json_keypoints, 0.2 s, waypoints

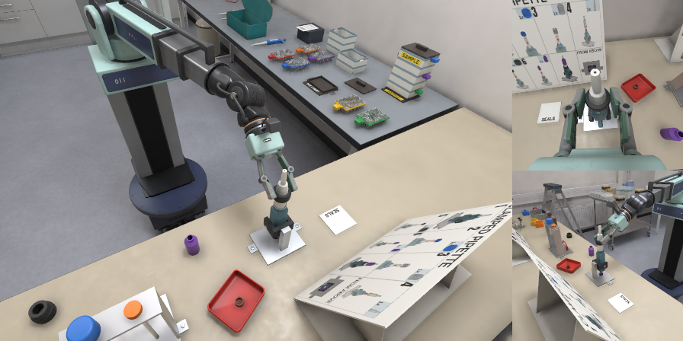R 840 150 205, 84 -5 -54, -7 -100 -1, 41. Base. Camera 1156 -105 681, -59 35 -72, 49 87 3
{"arm": {"points": [739.7, 156.3, 269.6, 842.5, 180.2, 205.1, 838.4, 119.7, 204.5]}, "base": [0.0, 0.0, 0.000]}

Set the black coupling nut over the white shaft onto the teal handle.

{"arm": {"points": [739.6, 156.3, 267.6, 842.2, 175.3, 203.1, 838.7, 124.6, 202.6]}}
